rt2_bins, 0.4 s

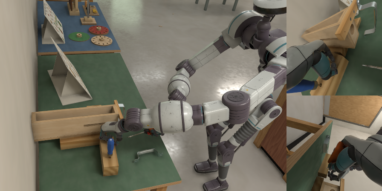R 732 218 883, 92 16 -35, -15 99 6, 36, tips 26 31 154, 30 88 155, 5 86 154. L 973 281 871, 5 6 -100, -78 62 -1, 0, tips 24 -46 134, 27 -71 136, 9 -54 92. Base. Camera 1146 1197 1888, -26 -76 -60, -97 23 13

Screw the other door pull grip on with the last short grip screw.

0 111 88 182 156 120 122 211 128 128 128 128 128 128 128 128 128 128 128 128 128 128 128 255 128 128 128 128 128 128 128 128 128 128 128 128
